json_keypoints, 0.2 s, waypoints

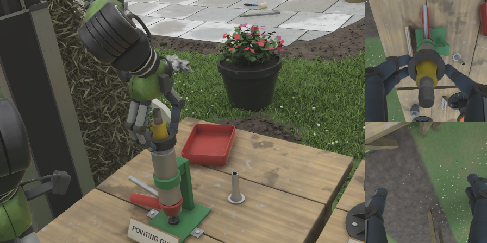R 612 -400 224, 8 -2 -100, 98 -20 8, 126, tips 0 -75 146, 12 74 147, -12 74 147. L 519 -55 229, 0 -1 -100, 6 100 -1, 51, tips 0 36 145, 12 -32 146, -12 -32 146. Camera 1039 -525 640, -61 63 -48, 75 65 -11
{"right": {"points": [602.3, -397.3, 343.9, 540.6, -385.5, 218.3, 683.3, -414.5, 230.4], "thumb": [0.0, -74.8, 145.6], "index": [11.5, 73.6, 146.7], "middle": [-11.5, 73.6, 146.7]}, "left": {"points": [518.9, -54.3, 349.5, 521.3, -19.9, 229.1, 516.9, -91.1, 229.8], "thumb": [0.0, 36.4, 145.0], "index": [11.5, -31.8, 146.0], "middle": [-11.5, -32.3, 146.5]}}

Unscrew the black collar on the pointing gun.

{"right": {"points": [602.0, -397.0, 344.2, 540.3, -385.4, 218.6, 683.0, -414.4, 230.7]}, "left": {"points": [518.5, -54.3, 349.3, 519.7, -16.6, 229.3, 517.1, -91.8, 229.3], "thumb": [0.0, 38.8, 145.0], "index": [11.5, -34.3, 146.0], "middle": [-11.5, -35.0, 146.4]}}
